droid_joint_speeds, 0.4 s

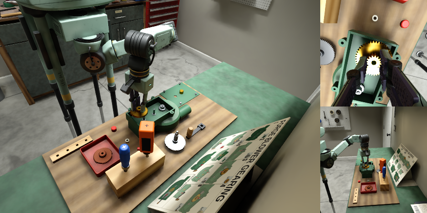R joints -63 106 65 120 63 102 10, 592 -8 152, 0 0 -100, -96 -28 0, 21. Torso joints 615. Camera 994 -318 623, -51 54 -68, 67 74 8

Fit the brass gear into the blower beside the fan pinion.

[-0.34, -0.06, 0.07, -0.03, 0.10, -0.01, 0.97, 1.00, -0.001]
